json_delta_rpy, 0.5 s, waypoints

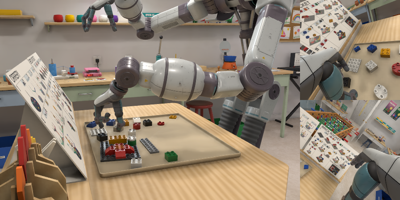R 650 -300 427, 0 -1 -100, 100 0 0, 119, tips 21 -14 152, 30 130 154, 6 130 155. L 755 128 49, -6 -3 -100, -57 82 1, 40, tips 22 -17 146, 22 -100 147, 8 -54 93. Camera 1064 1140 390, -42 -88 -22, -90 43 -1

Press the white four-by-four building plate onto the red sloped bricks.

{"right": {"position": {"x": 0.0, "y": 0.1, "z": 0.1}, "rotation": {"roll": 0.3, "pitch": 0.0, "yaw": -0.1}, "thumb": {"thumb_x": -0.1, "thumb_y": 0.0, "thumb_z": 0.0}, "index": {"index_x": 0.0, "index_y": -0.1, "index_z": 0.0}, "middle": {"middle_x": 0.0, "middle_y": -0.1, "middle_z": 0.0}}, "left": {"position": {"x": 13.4, "y": -39.0, "z": -17.2}, "rotation": {"roll": 2.0, "pitch": -3.2, "yaw": -13.2}, "grip": 0.33, "thumb": {"thumb_x": 0.2, "thumb_y": 0.2, "thumb_z": 0.0}, "index": {"index_x": -0.4, "index_y": 0.4, "index_z": 0.1}, "middle": {"middle_x": 0.0, "middle_y": -0.1, "middle_z": -1.0}}}
